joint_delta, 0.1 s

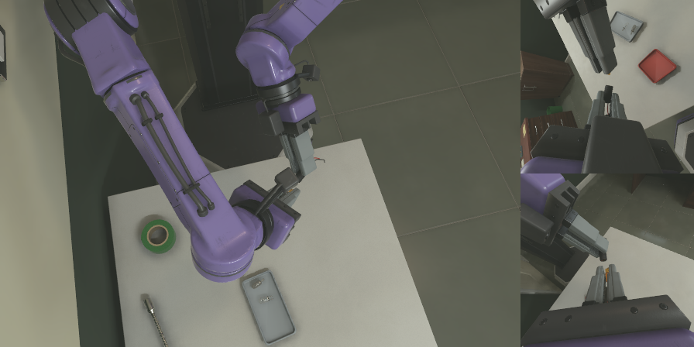R joints 107 -6 20 42 56 -106 93, 563 1 145, -45 54 -71, 77 64 0, 9. L joints 129 7 47 116 -93 -73 77, 514 43 134, 69 13 -71, -58 -48 -66, 14. Torso joints 724. Camera 802 -86 845, -38 7 -92, 24 97 -2

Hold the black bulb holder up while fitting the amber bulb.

R507501498516497512491491 L500500500500500500500487
